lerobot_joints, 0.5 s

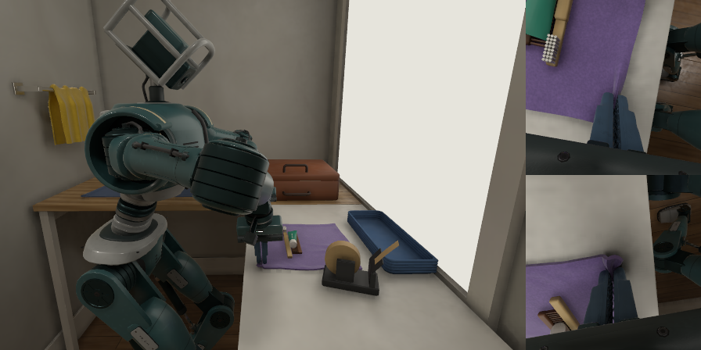R joints 94 47 -117 133 -108 59 -1, 312 -118 17, 5 21 -98, -100 0 -5, 4. L joints 69 58 -93 134 -111 57 -14, 312 107 17, 6 -43 -90, -100 -1 -7, 4. Torso joints 343. Base. Camera 315 -799 415, 0 97 -24, 100 0 0
{"right_j1.pos": 93.5, "right_j2.pos": 47.1, "right_j3.pos": -116.7, "right_j4.pos": 133.3, "right_j5.pos": -108.1, "right_j6.pos": 58.6, "right_j7.pos": -1.2, "right_grip.pos": 4, "left_j1.pos": 68.5, "left_j2.pos": 58.4, "left_j3.pos": -93.3, "left_j4.pos": 134.1, "left_j5.pos": -111.1, "left_j6.pos": 56.8, "left_j7.pos": -13.6, "left_grip.pos": 3, "t1.pos": 342.6, "forward.pos": 0.0, "left.pos": 0.0, "turn_left.pos": 0.0}

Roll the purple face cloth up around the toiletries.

{"right_j1.pos": 93.2, "right_j2.pos": 48.0, "right_j3.pos": -115.8, "right_j4.pos": 136.0, "right_j5.pos": -99.6, "right_j6.pos": 60.5, "right_j7.pos": -2.1, "right_grip.pos": 0, "left_j1.pos": 67.9, "left_j2.pos": 59.3, "left_j3.pos": -93.1, "left_j4.pos": 137.3, "left_j5.pos": -104.3, "left_j6.pos": 59.6, "left_j7.pos": -11.8, "left_grip.pos": 0, "t1.pos": 342.3, "forward.pos": -0.1, "left.pos": -0.2, "turn_left.pos": 0.0}
